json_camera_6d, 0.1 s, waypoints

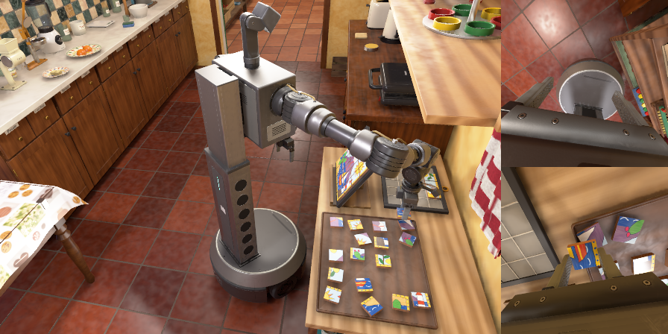R 603 174 1373, 7 78 62, -26 62 -74, 49. L 191 -69 1955, 7 78 63, 55 49 -68, 110. Base. Camera 1826, -7 -78 -63
{"right": {"position": [0.603, 0.174, 1.373], "rotation": [0.963, 0.107, -0.249, -0.260, 0.617, -0.743], "gripper": 0.049}, "left": {"position": [0.191, -0.069, 1.955], "rotation": [0.835, -0.390, 0.389, 0.546, 0.495, -0.676], "gripper": 0.110}, "base": [0.000, 0.000, 0.000]}

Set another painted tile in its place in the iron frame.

{"right": {"position": [0.614, 0.123, 1.436], "rotation": [0.743, 0.376, -0.554, -0.666, 0.500, -0.553], "gripper": 0.045}, "left": {"position": [0.192, -0.069, 1.955], "rotation": [0.835, -0.389, 0.389, 0.546, 0.494, -0.677], "gripper": 0.110}, "base": [0.000, 0.000, 0.000]}
